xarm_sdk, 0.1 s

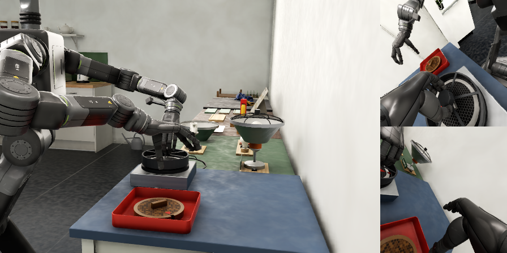R 447 -271 177, 42 -5 -91, 86 34 38, 96, tips 15 -12 123, 21 101 126, 4 106 126, -12 107 122, -28 104 102. L 436 35 121, 0 0 -100, 33 94 0, 39, tips 15 -20 124, 21 -73 125, 4 -76 125, -13 -77 121, -27 -80 109. Base. Camera 316 -1291 461, 16 97 -19, 99 -16 2
right.set_servo_cartesian([446.6, -271.4, 177.2, 157.3, 10.4, 106.9])
right.set_gripper_position(850)
right.move_thumb(14.9, -12.4, 122.9)
right.move_index(21.1, 101.2, 125.6)
right.move_middle(4.0, 105.8, 125.5)
right.move_ring(-12.4, 106.9, 122.0)
right.move_little(-28.3, 104.5, 102.2)
left.set_servo_cartesian([435.6, 35.0, 121.1, -180.0, -0.3, 160.8])
left.set_gripper_position(350)
left.move_thumb(15.1, -20.2, 123.9)
left.move_index(20.5, -73.2, 125.1)
left.move_middle(4.1, -76.2, 124.9)
left.move_ring(-12.8, -77.5, 121.4)
left.move_little(-27.4, -79.7, 109.0)
base.move(0.0, 0.0, 0.0)

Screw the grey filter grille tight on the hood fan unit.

right.set_servo_cartesian([446.9, -271.5, 177.0, 157.3, 10.4, 106.9])
right.move_thumb(15.0, -12.4, 123.1)
right.move_index(21.3, 105.4, 123.7)
right.move_middle(4.0, 106.0, 125.5)
right.move_ring(-12.3, 106.8, 122.1)
right.move_little(-27.5, 104.0, 102.4)
left.set_servo_cartesian([435.1, 34.5, 121.1, -180.0, 0.1, 160.7])
left.set_gripper_position(364)
left.move_thumb(15.1, -16.9, 124.1)
left.move_index(20.5, -70.8, 125.2)
left.move_middle(4.1, -73.5, 125.0)
left.move_ring(-12.7, -73.5, 121.4)
left.move_little(-27.4, -75.2, 109.0)
base.move(-0.1, -0.1, 0.0)
